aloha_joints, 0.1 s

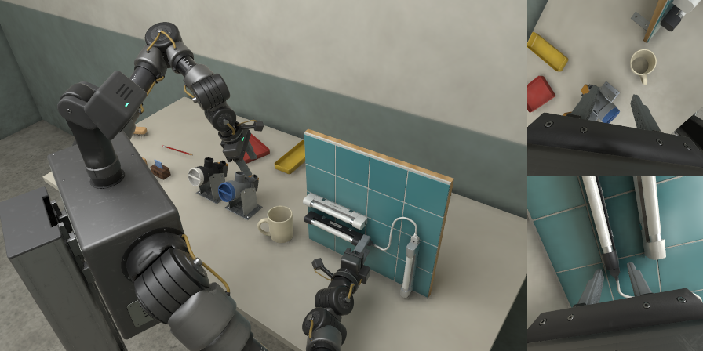R joints 27 37 -64 100 27 -10 130, 614 -144 126, 88 48 0, 0 -1 100, 43. L joints 118 36 -113 134 -71 -8 -41, 473 233 252, 33 -2 -94, -68 -70 -22, 59. Torso joints 772. Base. Camera -6 -815 1081, 35 71 -61, 86 -50 -9
[2.052, 0.627, -1.978, 2.330, -1.233, -0.131, -0.709, 0.53, 0.464, 0.640, -1.125, 1.744, 0.467, -0.182, 2.273, 0.39, 0.772, 0.000, 0.000, 0.000]

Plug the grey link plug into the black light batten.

[2.053, 0.627, -1.977, 2.331, -1.234, -0.130, -0.708, 0.53, 0.387, 0.727, -1.136, 1.859, 0.527, -0.178, 2.241, 0.53, 0.772, 0.000, 0.000, 0.000]
